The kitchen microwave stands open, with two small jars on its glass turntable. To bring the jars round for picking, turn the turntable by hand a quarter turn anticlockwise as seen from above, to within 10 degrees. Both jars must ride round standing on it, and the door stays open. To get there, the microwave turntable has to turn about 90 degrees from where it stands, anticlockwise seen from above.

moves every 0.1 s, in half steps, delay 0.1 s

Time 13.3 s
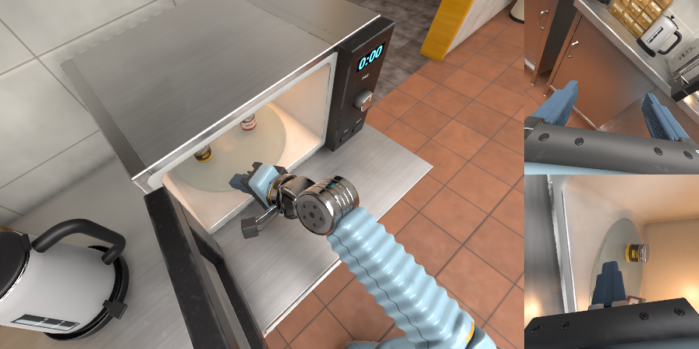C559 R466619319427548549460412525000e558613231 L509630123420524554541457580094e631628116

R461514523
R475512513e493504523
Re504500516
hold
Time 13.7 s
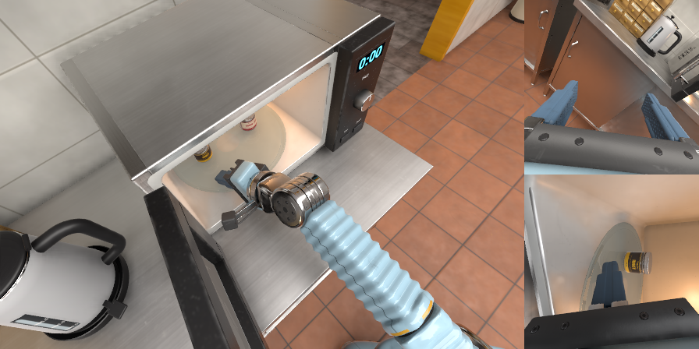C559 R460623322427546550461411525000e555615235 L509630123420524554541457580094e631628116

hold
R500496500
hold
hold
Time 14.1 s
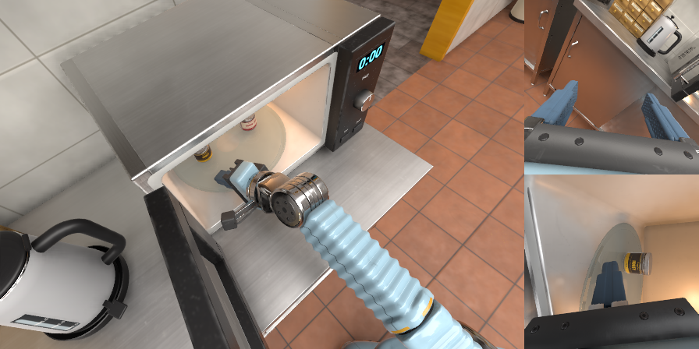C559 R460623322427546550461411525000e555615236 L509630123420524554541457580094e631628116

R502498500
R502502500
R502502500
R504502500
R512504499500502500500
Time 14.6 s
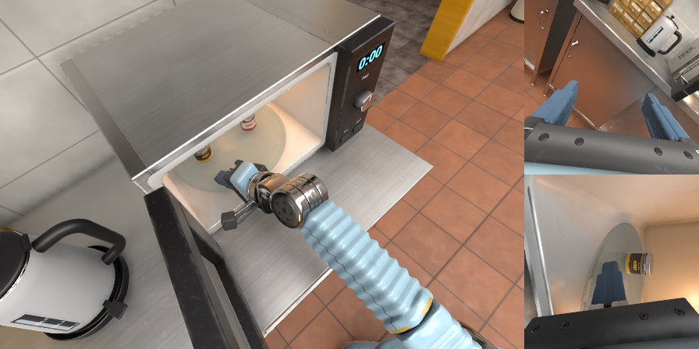C559 R460623322427546550462411525000e555615235 L509630123420524554541457580094e631628116

R524504501500504500500
R541504505500506498500
R556502511498508498500
R569502522498512498500
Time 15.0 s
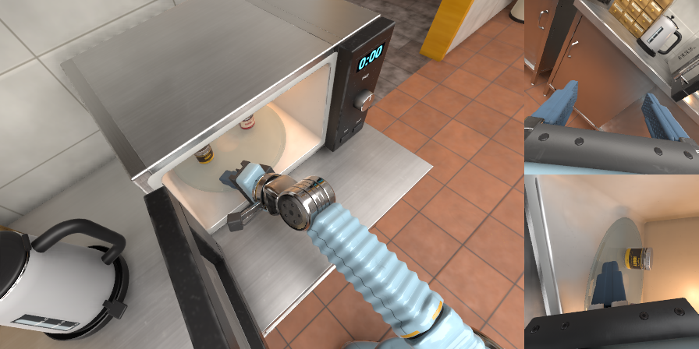C559 R466623323428545553463411525000e560613233 L509630123420524554541457580094e631628116

R573504535500514498500
R575504549500514498500
R568504560500514498500
R559504569500516498500
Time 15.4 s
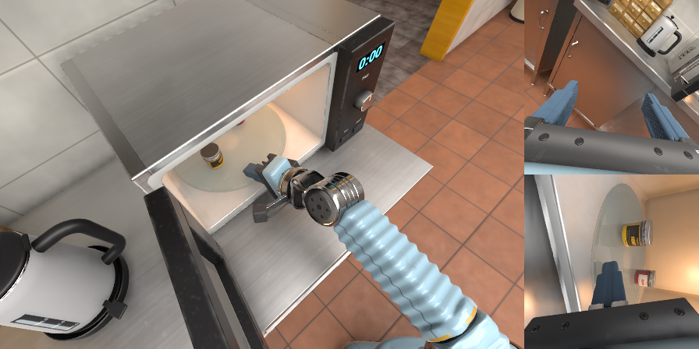C559 R480623329432545558465411529000e566611232 L509630122420524554541457580094e631628116

R548504577500516498500
R538504578500514498500
R525504573500512500500
R514504561500510500500
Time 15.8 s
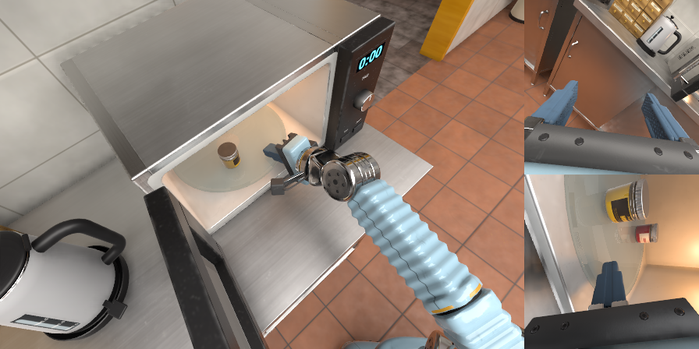C559 R489623344438546564467411532000e565612240 L509630123420524554542457580094e631628116

R506504550500508500500
R504504532500506498500
R502504516
hold
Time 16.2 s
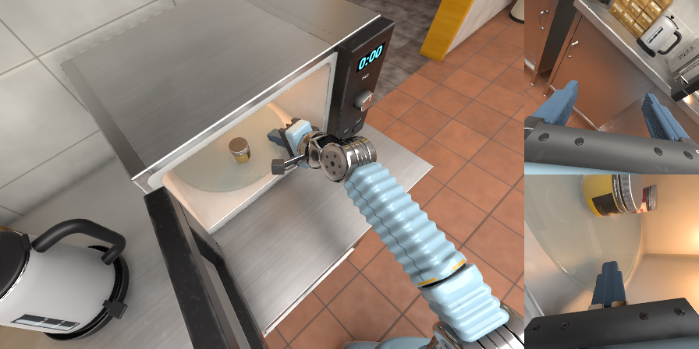C559 R490623352441545567469411533000e564613245 L509630123420524554541457580094e631628116

hold
R503492496
R509486489e509496493
R520480469e527488476
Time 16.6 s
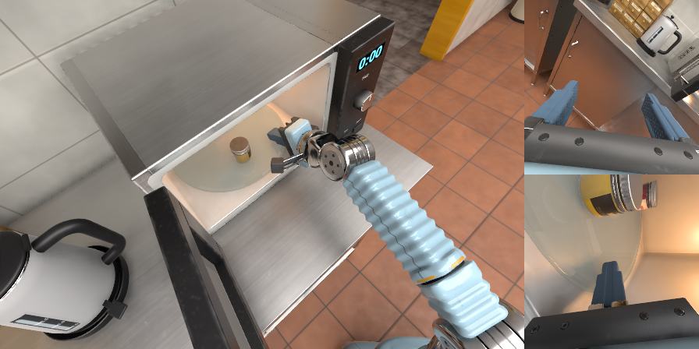C559 R491623352442546567469411533000e564613244 L509630123420524554541457580094e631628116

R530480448e541484457
R538480429e540484433
R544482420
R548482413
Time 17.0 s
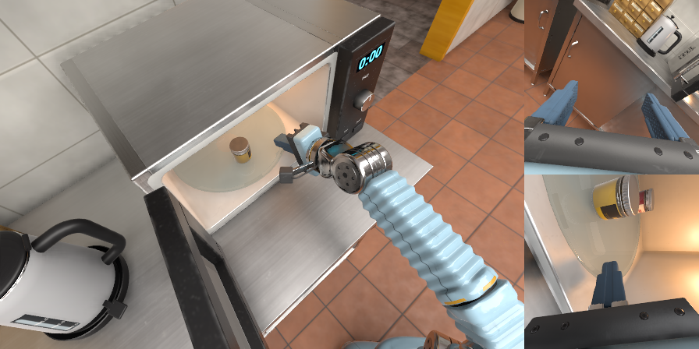C559 R497619340442546567469411533000e572610232 L509630123420524554541457580094e631628116

R548480413498502500540
R548478415498502500540
R548476417500500500540
R546476420500500498540
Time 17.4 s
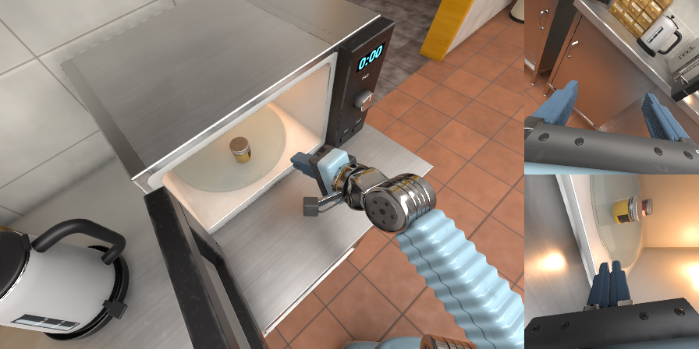C559 R506616323442545568470411534019e579610214 L509630123420524554541457580094e631628116

R543474426500500498540
R533478441498500498540
R525484457498500500539
R513490478
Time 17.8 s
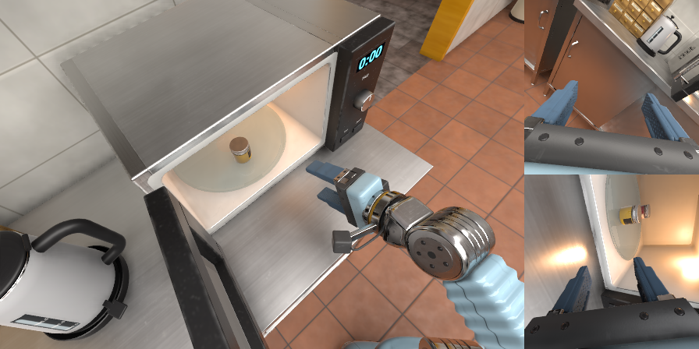C559 R514611309442546567469411534077e583613203 L509630123420524554541457580094e631628116

R505494491
hold
hold
hold
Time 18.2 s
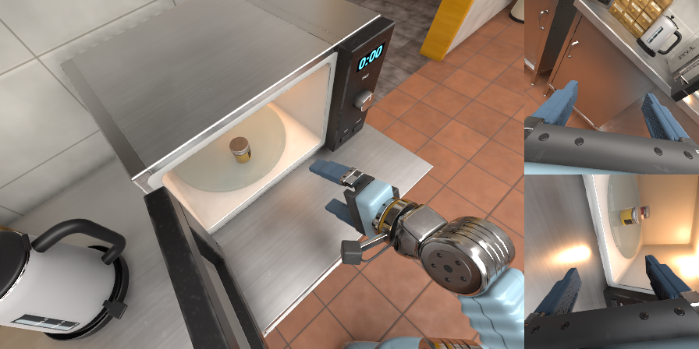C559 R515611307442546567469411534094e584613202 L509630123420524554541457580094e631628116

hold
hold
hold
hold
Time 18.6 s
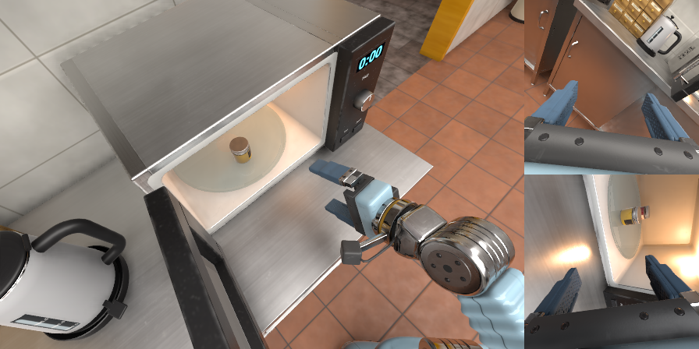C559 R515611307442546567469411534094e584613202 L509630123420524554541457580094e631628116

hold
hold
hold
hold
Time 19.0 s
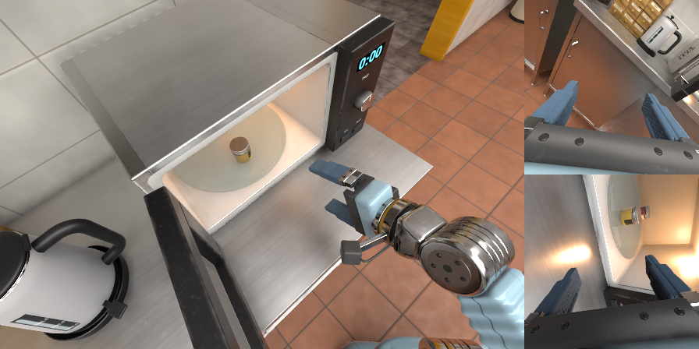C559 R515611307442546567469411534094e584613202 L509630123420524554541457580094e631628116

done
